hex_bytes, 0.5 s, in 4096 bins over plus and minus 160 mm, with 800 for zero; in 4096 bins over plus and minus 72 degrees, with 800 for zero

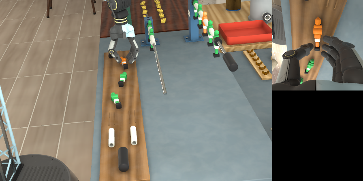R -123 824 1858, -1 100 0, 98 1 21, 28, tips 0 -26 176, 30 24 178, 0 25 178, -30 24 178. Camera 873, -4 48 88, 100 8 0

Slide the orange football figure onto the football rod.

80A80C91A8017FF7F3D1E8007AC81980081480D80081780D80081180D
